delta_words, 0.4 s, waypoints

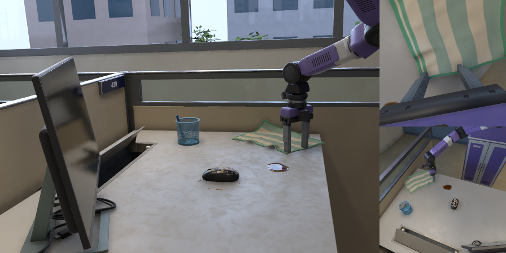R 354 420 1364, 0 100 1, 87 0 49, 70. Camera 1184, -1 23 97, 100 5 0

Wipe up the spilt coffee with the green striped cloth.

R left 50 near 40 cw 18
